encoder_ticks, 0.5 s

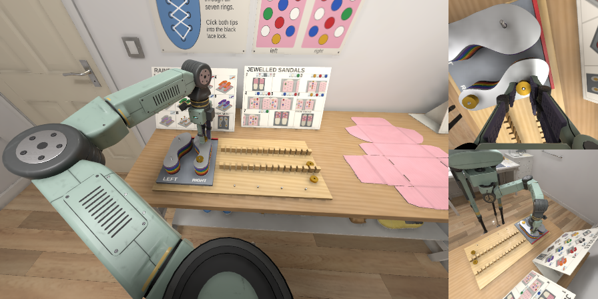R joints -66 108 82 100 71 95 -109, 706 111 94, 0 0 -100, 95 -30 0, 25. Torso joints 583. Base. Head 3 45. Camera 237 4 496, 71 4 -71, 5 -100 0
1301,3277,2976,3185,2854,3128,807,25,583,0,0,2048,2081,2560

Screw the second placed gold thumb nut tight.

1313,3218,2929,3184,2903,3184,1527,0,584,0,0,2048,2081,2560
